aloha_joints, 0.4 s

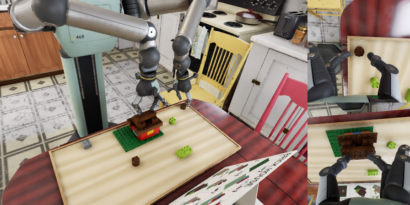R joints 109 -4 -111 83 -71 22 86, 513 75 896, 0 -1 -100, -1 100 -1, 40, tips 0 -30 145, 23 96 135, 0 27 147, -23 95 136. L joints 115 44 -135 116 -71 -2 -27, 462 339 818, 1 24 -97, 100 -3 0, 43, tips 0 31 145, 23 -101 131, 0 -29 147, -23 -103 129. Torso joints 660. Base. Camera 1050 -279 1411, -65 47 -60, 55 83 7
[2.010, 0.770, -2.363, 2.018, -1.233, -0.027, -0.464, 0.34, 0.000, 0.031, 0.145, 0.023, -0.101, 0.131, 0.000, -0.029, 0.147, -0.023, -0.103, 0.129, 1.907, -0.067, -1.933, 1.440, -1.236, 0.376, 1.497, 0.32, 0.000, -0.030, 0.145, 0.023, 0.096, 0.135, 0.000, 0.027, 0.147, -0.023, 0.095, 0.136, 0.660, 0.000, 0.000, 0.000]

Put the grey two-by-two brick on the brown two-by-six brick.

[2.014, 0.771, -2.362, 2.021, -1.235, -0.025, -0.463, 0.34, 0.000, 0.031, 0.145, 0.023, -0.104, 0.128, 0.000, -0.029, 0.146, -0.023, -0.102, 0.130, 1.976, 0.083, -1.962, 1.637, -1.195, 0.373, 1.306, 0.37, 0.000, -0.033, 0.145, 0.023, 0.103, 0.128, 0.000, 0.031, 0.146, -0.023, 0.099, 0.131, 0.658, 0.000, 0.000, 0.000]
